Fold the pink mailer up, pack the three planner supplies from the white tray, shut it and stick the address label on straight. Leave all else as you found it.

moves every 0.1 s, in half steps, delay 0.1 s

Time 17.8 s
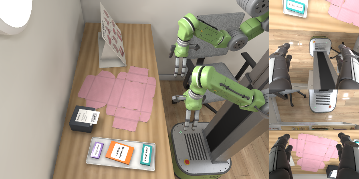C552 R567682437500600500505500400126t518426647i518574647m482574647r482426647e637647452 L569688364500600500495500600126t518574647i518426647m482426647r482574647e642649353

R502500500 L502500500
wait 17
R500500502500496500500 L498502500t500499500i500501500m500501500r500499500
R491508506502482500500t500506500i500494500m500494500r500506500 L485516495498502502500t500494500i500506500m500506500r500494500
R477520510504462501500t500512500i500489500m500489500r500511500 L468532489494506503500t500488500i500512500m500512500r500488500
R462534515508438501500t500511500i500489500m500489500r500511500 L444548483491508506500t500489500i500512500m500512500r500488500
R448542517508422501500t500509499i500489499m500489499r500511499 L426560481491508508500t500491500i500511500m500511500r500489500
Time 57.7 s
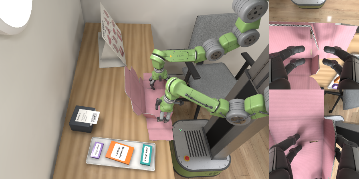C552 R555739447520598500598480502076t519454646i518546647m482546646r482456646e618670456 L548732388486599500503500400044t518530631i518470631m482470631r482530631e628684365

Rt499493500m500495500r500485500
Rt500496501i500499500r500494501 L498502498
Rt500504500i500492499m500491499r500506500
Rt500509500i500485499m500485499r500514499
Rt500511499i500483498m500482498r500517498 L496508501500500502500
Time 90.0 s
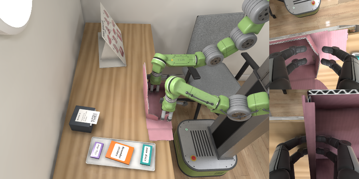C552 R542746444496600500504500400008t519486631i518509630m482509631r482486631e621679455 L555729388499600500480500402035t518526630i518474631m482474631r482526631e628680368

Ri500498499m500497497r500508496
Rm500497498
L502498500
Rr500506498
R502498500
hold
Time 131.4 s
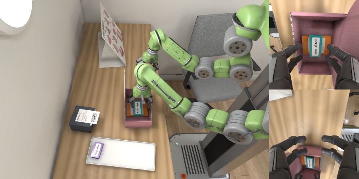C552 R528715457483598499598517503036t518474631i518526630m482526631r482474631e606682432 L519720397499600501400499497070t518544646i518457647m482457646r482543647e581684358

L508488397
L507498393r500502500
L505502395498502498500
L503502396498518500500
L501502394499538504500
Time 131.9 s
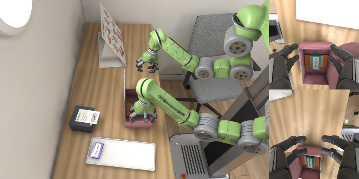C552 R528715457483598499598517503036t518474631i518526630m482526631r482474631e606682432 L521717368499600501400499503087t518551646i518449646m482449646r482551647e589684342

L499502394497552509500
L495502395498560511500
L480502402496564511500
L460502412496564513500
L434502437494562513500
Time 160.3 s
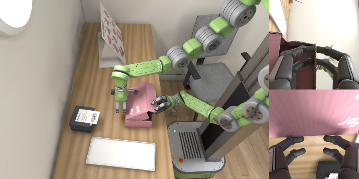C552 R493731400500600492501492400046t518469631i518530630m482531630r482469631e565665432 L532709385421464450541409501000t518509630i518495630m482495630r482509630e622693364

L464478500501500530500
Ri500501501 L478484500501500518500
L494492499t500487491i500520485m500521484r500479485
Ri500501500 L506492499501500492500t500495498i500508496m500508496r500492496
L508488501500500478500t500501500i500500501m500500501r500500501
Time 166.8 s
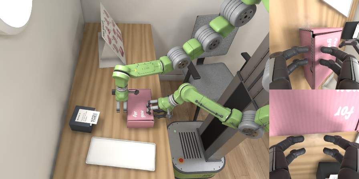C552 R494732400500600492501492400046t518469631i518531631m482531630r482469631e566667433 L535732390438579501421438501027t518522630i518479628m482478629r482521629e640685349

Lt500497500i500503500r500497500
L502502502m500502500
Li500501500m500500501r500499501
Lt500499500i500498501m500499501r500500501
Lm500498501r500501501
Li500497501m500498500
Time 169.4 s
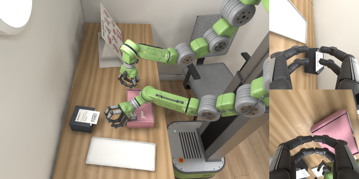C552 R503713427499600498589499455000t518491631i518505632m482507632r482493631e576669444 L475724370419534453459409506026t518521631i518479631m482479631r482521630e598684369

R518490533502464500500t500502499i500497498m500496498r500503498 L487512504
R518490533504462499500t500502498i500495497m500494497r500505497
R518490533504462499500
R518490531502464500500m500495497r500505497
R513492530502466500500
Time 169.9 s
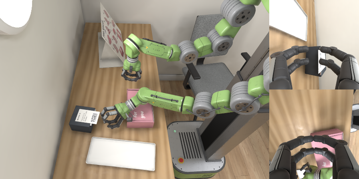C552 R507710437500600499600500491000t518492631i518505631m482506632r482494631e581667448 L472727371418534453458409506026t518521631i518479631m482479631r482521630e591682372

R507496519502478500500i500496497
Rm500496497
R502498500i500497497r500504497
Rt500502498i500497498
Rm500496498
Rt500501499i500497498m500497498
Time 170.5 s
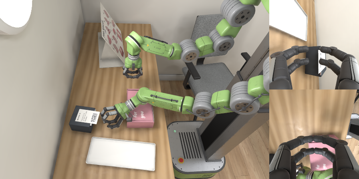C552 R508710439500600500600500500000t518492630i518505631m482506631r482494631e582667449 L472727371418534454458409506026t518521631i518479631m482479631r482521630e591682372

R504498499 L502496500
Rr500503498 L502496498
R504498497
Rm500497498
Rt500501499
Ri500498498 L504498499
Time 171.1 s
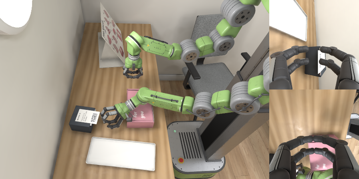C552 R508709439500600500600500500000t518492630i518505630m482506631r482494631e583667449 L472726371418534454458409506026t518521631i518479631m482479631r482521630e591682372

L491498504t500499499i500502499m500502499r500499499
L469498508t500496498i500505498m500505498r500495498
Rm500498498 L453496510t500499500i500501500m500501500r500499500
Rr500502498 L447498509t500498499i500503499m500503499r500497499
L459498507t500500501i500499501m500499501r500501501
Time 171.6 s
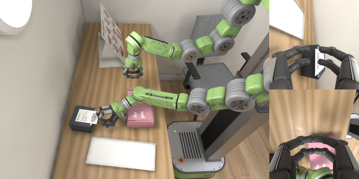C552 R508710439500600500600500500000t518492630i518505630m482507630r482494630e582667449 L463726372418534453459409506021t518519630i518482630m482482630r482519629e580675375

L482498503t500499500i500502500m500502500r500498500
Lt500500501i500499501m500499501r500501501
hold
Lt500495501i500504501m500504501r500496501
R502498500 Lt500495500
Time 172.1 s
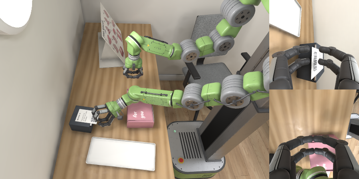C552 R509709439500600500600500500000t518492630i518505630m482507630r482494630e583667449 L460726373418534453458409506021t518518631i518482630m482482630r482519630e577673376

Lt500495500i500505500m500505500
Lt500496500i500505500m500505500r500495500
Li500505500m500505500r500495500
Lt500497500i500505500m500505500r500495500
Lt500497500i500505500m500505500r500495500
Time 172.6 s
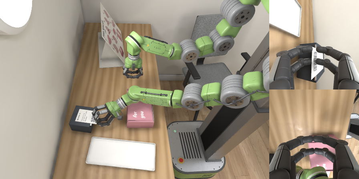C552 R508709439500600500600500500000t518492630i518505630m482507630r482494630e583667449 L460727373418534453458409506006t518511631i518489631m482489631r482511631e577673376

Lt500496500i500505500m500505500r500495500
Lt500496500i500505500m500505500r500499500
Lt500496499m500500499r500500499
Lt500500499i500502498m500503498r500497498
Lt500499498i500503497m500504497r500495497
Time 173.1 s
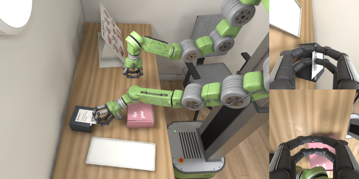C552 R509709439500600500600500500000t518492630i518505630m482507630r482494630e583667449 L460726373418534454458409506000t518507631i518494632m482493631r482510631e577673376

Lr500495498
hold
hold
Rm500498499r500502499 L526466499
L551432501
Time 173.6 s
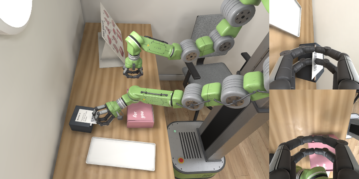C552 R508709439500600500600500500000t518492630i518505630m482507630r482494630e583667449 L460725373418534454459409506000t518508630i518495630m482494631r482509631e577673376

L568422504i500503499r500497499
L567420510501498504500
L576440515499494506500
L585464519499492508500
L589486523499490508500
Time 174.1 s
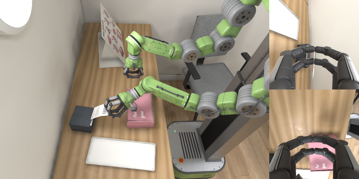C552 R509709439500600500600500500000t518492630i518505630m482507630r482494630e582667449 L481708376419533452461408504000t518508630i518495630m482494631r482507630e600683371

R499500496 L593498522500490510500
R501498473 L597504521500492510500
R503498451 L599506519500492510500
R503498438 L597504519500490510500
R503498437 L597504521500490510500
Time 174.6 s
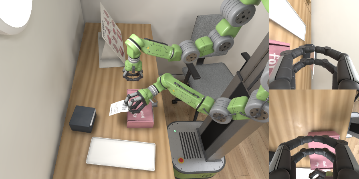C552 R508709431500600500600500500000t518492630i518505630m482507630r482494630e581667446 L506709382420526446468405501000t518508630i518495630m482494631r482507630e616687367

R501498439500498500500 L596506524500490510500
R500498441 L590508529499492508500
R502500441 L572506550499494506500
R502500441 L549508570
R502498441 L525524573500496502500i500502498
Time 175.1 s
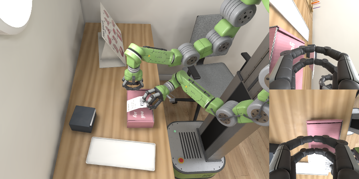C552 R508710416500600501600500501000t518492630i518505630m482507630r482494630e579666440 L526710391421521443474403500000t518508630i518495630m482494631r482507630e622688365

R500498445 L507536562
R502498465 L500526536t500499499
Rm500499499 L500508512i500502499
Rr500501499
L504498499
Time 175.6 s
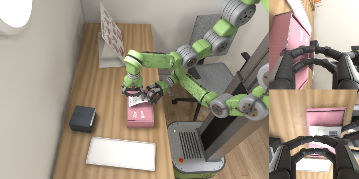C552 R508710407500600501600500501000t518492630i518505630m482507630r482494630e577665435 L527716402422521441474403500000t518508630i518495630m482494631r482507630e617687375

Rm500498499
Rr500502499
hold
R500500500 Li500503499
R500498500
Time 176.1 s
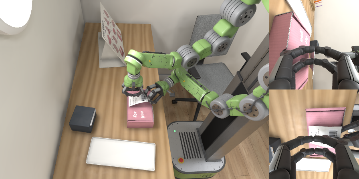C552 R508710407500600500600500501000t518492630i518505630m482507630r482493630e577665435 L527716402422521441474403499000t518508630i518495630m482494631r482507630e617687375

hold
hold
hold
R502534500 L506498501500504500500
R502570500 L511498502500506500500
R502586500m500497499 L504500501
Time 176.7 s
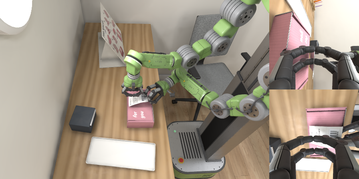C552 R508715407501600500600499501000t518492630i518505630m482507630r482494630e578668435 L528716402421521443474403500000t518508630i518495630m482494631r482507630e618687374

R502580500 L498500498i500502499
R502560502 L494500499
R502538502 L494498499
R504520499m500498499 L496494501t500501500i500499499m500501498r500500499
R506512501 L500492500t500505500i500493500m500496499r500504499
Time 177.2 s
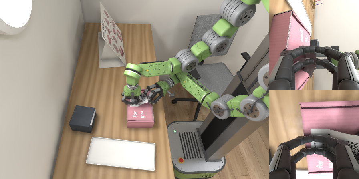C552 R508729407501600500600499501000t518492630i518505630m482506629r482493630e579672436 L527716402420521443474403500000t518508630i518495630m482492631r482508631e618687374

Rt500505498i500493497m500494497r500508496 L500492500t500507501i500489500m500493499r500507499
Rt500512493i500483489m500483489r500518488 L500494498t500506501i500489501m500494499r500508500
Rt500518487i500475479m500475479r500526479 L500494500i500491501m500496499
Ri500475479m500474479r500527478 L508492499r500502501
Rr500526479 L541490493t500506500i500490501m500494499r500506500
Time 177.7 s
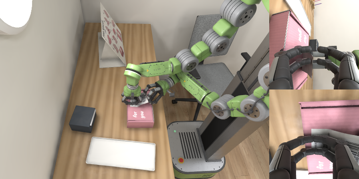C552 R508730407500600500600500501000t518494629i518504629m482505628r482495629e579673436 L527715402420521443474403500014t518515631i518485630m482483631r482515630e618687374

Rm500474480 L576490480t500508500i500489500m500493498r500507500
Ri500474479r500527479 L579488455i500493500m500497498
Rt500517488 L559490431499498496500i500499500m500499500
Rm500473480 L533490411499498494500i500502500
R506508501m500473479 L515492404499498492500
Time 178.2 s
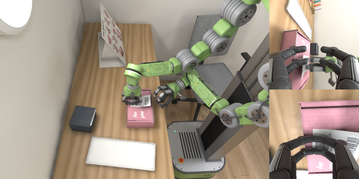C552 R508730407500600500600500501000t518494629i518503629m482505629r482495629e579673436 L541712394420523444473404500033t518523631i518474631m482476630r482522631e627688361

R520508500 L509492401499498492500i500502500
R539510501 L509490401499498492500i500501500
R549510501 L511488401499500492500
R549512503 L512490410499500492500
R547512504 L508494444
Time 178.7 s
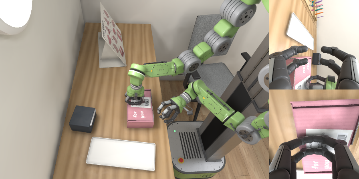C552 R513730407499600500600501501000t518494629i518503629m482504629r482494630e584676437 L544710367423529444465406500031t518523631i518477631m482477630r482523631e640686342

R547512504
R545512504 L500500500
R547512504
R547512504
R547512504
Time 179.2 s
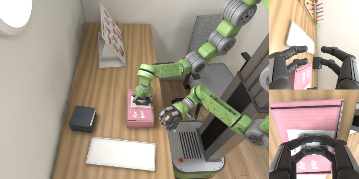C552 R524730407499600500600501501000t518494629i518503629m482504629r482494630e593679440 L545709360423530444463407500031t518523631i518477631m482477630r482523631e645684339

R533512502
hold
hold
hold
hold
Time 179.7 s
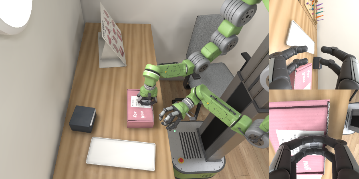C552 R529730407499600500600501501000t518494629i518503629m482504629r482494630e598681441 L545709360423530443463407500031t518523631i518477631m482477630r482523631e645684339

hold
L500500500
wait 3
R519512503
R529504503m500474479 Lt500503500i500497500m500497500r500503500
R525466506t500507494i500485488m500485488r500517488 Lt500508500i500491500m500491500r500509500
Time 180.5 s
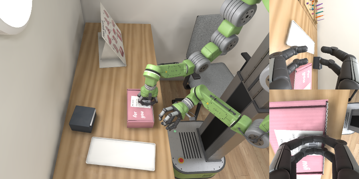C552 R532730407500600500600500501000t518494629i518503629m482504629r482494630e600681442 L545709360423530443463407500031t518524631i518477631m482477630r482523631e645684339

R512424510t500489500i500509499m500508499r500493499 Lt500509501i500490501m500490501r500510501
R498412537t500477503i500527502m500526502r500475502
R492432568t500476504i500529504m500528503r500473503 L502500502
R490456591t500482503i500523503e507466527 Li500499501m500499501e500502500
R488472604i500511501
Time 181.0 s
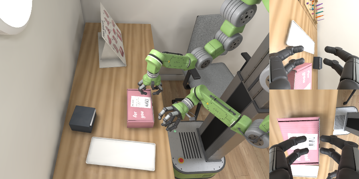C552 R532713420500600500600500501043t518470633i518529632m482529632r482471632e601674446 L545709360423530443463407500050t518533632i518467632m482467632r482533632e645685339

R489478608r500496500
R489478608
R487478608t501501499
R487480608
R488480606
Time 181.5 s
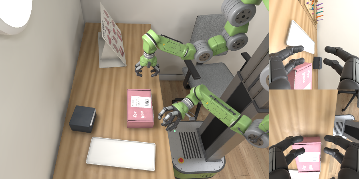C552 R528708446500600499600500501050t518467632i518533632m482533632r482467632e601670452 L545709360423530443463407501050t518533632i518467632m482467632r482533632e645685339

R489480599
R495486562
R500494522
hold
R502498498
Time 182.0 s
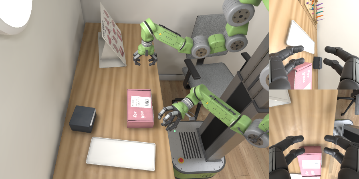C552 R526705462500600500600500501049t519468632i518533632m482533632r482467632e599666457 L545709360423530443463407501050t518533632i518467632m482467632r482533632e645685339

hold
hold
hold
hold
hold
